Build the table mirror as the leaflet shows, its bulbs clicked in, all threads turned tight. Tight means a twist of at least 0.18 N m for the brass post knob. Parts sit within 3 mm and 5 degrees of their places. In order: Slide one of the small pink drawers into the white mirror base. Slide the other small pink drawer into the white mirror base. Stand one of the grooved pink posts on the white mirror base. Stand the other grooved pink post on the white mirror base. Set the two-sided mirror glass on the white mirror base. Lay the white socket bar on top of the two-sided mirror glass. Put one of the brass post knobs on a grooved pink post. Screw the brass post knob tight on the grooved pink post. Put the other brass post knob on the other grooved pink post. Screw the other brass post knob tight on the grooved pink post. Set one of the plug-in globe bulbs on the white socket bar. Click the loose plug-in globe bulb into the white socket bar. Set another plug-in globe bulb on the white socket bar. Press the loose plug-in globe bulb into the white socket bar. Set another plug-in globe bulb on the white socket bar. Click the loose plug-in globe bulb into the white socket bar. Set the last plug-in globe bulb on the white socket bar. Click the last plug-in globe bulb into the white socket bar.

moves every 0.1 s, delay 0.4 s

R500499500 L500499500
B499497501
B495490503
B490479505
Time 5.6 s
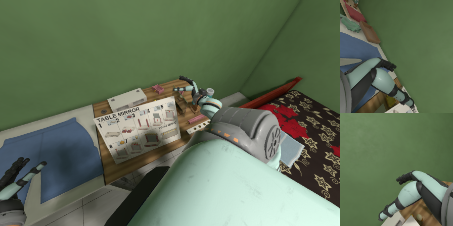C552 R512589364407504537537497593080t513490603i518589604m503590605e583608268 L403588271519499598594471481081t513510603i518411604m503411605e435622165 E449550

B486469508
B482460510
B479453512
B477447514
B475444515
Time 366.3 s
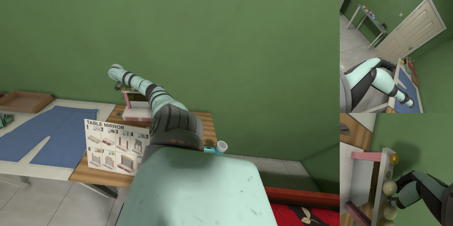C546 R443617429562576517455518587024t513520604i518557605m503557604e485578357 L394591220470499595591471529081t513510603i518411604m503411605e474625142 E420545

hold
R501497499
R500495499
R499492498
R499489498
R499488498
R499489497
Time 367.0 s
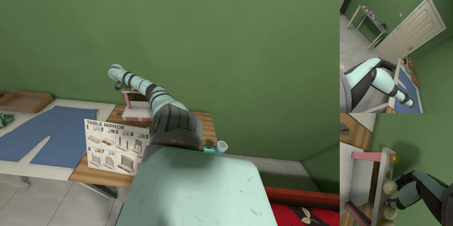C546 R443617429562576517455518587034t513516605i518563605m503563605e485578357 L394591220470499595591471529081t513510603i518411604m503411605e474625142 E420545

R500491498
hold
hold
hold
R501497498t500506500i500496501m500495500
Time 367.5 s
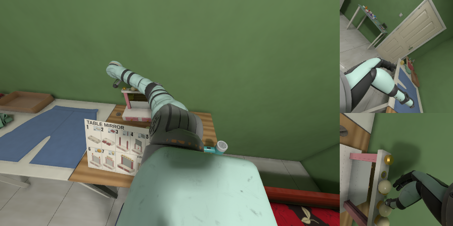C546 R442612428562576517455518587034t513516605i518563605m503563605e485577357 L394591220470499595591471529081t513510603i518411604m503411605e474625142 E420545

R500496498i500490501
R500495499t500506500i500495500m500494500
R501495499500500499500t500505500i500494500m500494500
R501496498t500501500i500497500m500499500
R500496498t500509498i499491498m500497499
R500498499t500502500i500499500m500498500
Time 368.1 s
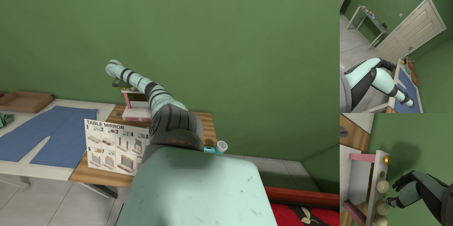C546 R442611428562576517455518587023t513521605i518556606m503558606e484576357 L394591220470499595591471529081t513510603i518411604m503411605e474625142 E420545

R501501499t500507498i500496498m500497499
R501503498t500498500i500503500m500499500
R501503498
R501503499i500503501
R501504499
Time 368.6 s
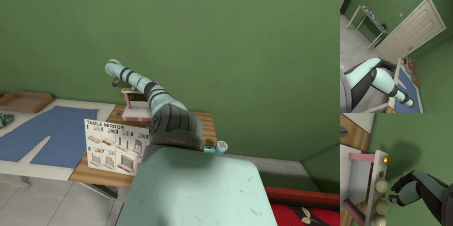C546 R442611428563576517455518587012t513527604i518551605m503554605e484576357 L394591220470499595591471529081t513510603i518411604m503411605e474625143 E420545

R500504499
R501504499
R501503498
R501503498
R501504499
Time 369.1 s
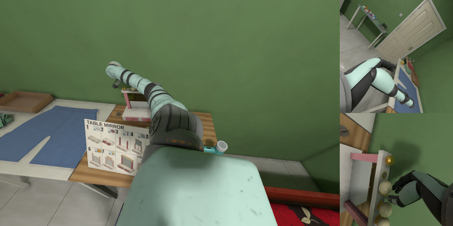C546 R441614428563576517455518587015t513526604i518553605m503554605e484577357 L394591220470499595591471529081t513510603i518411604m503411605e474625142 E420545

R501504499
R501503499t500504499i500497499m500499499
R501504499t501509498i500494498m500497499
R500505499t503514496i500491497m500496498
R500506499t505519494i499489496m500495498
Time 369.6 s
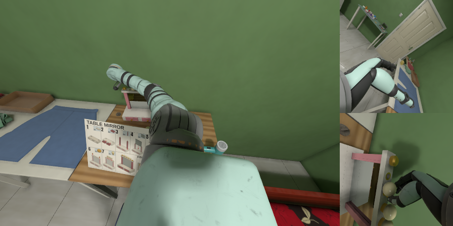C546 R441617428563576517455518587016t512524604i518553605m503554605e483579356 L394591220470499595591471529081t513510603i518411604m503411605e474625143 E420545

R501507500t506518495m500497499
R501509500t507517495
R501511501t508517495i500490497
R501513501t507516496
R501515501t507515496i500492498
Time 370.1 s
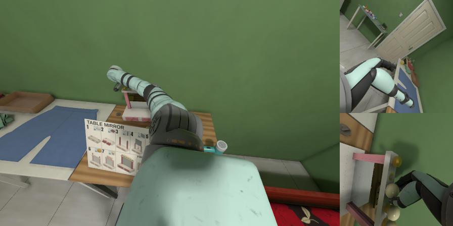C545 R441618429563576517455518587013t508525603i517551604m503550603e482579357 L394591220470499595591471529081t513510603i518411604m503411605e474625144 E420545

R500502504499500500500t507515496m500499500
R501502504t507514496i501493498
hold
Rt506513497
hold
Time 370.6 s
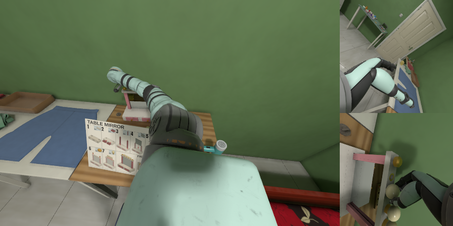C545 R441618429563576518455517588013t507525604i517551605m503550604e482579358 L394591221470498595591471529081t513510603i518411604m503411605e474625144 E420545

hold
R501498500499499500500
R501494500t506511498i499494498m501500500
R502490500t504508498i499495498
R502486499t502503500i499496499m500502501
